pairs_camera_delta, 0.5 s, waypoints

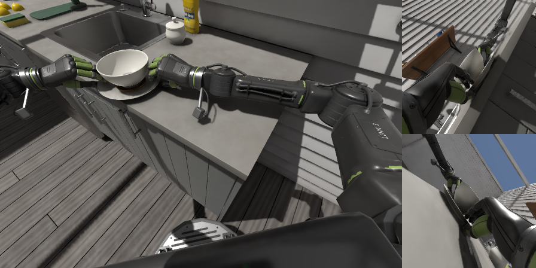R -141 -174 529, -62 -4 78, -71 -41 -58, 10, tips 15 35 124, 21 62 125, 4 58 124, -12 62 122, -27 64 109. L -324 -171 527, 62 -3 78, -70 42 58, 10, tips 14 -35 124, 24 -61 126, 7 -57 124, -10 -40 66, -21 -39 60. Camera 342, 0 -60 -80

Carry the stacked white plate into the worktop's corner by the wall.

R: position x=-3 y=+5 z=+3 rotation rx=-0.3 ry=+0.3 rz=-0.8 grip=-10 thumb thumb_x=+0 thumb_y=+3 thumb_z=+0 index index_x=+0 index_y=-9 index_z=+0 middle middle_x=+0 middle_y=-6 middle_z=+1 ring ring_x=+0 ring_y=-8 ring_z=+0 little little_x=+0 little_y=-9 little_z=+0 | L: position x=+3 y=+2 z=+5 rotation rx=-0.3 ry=-0.2 rz=+0.8 grip=-6 thumb thumb_x=+0 thumb_y=+1 thumb_z=+0 index index_x=+0 index_y=+11 index_z=+0 middle middle_x=+0 middle_y=+6 middle_z=+1 ring ring_x=+0 ring_y=+0 ring_z=+0 little little_x=+0 little_y=+0 little_z=+0
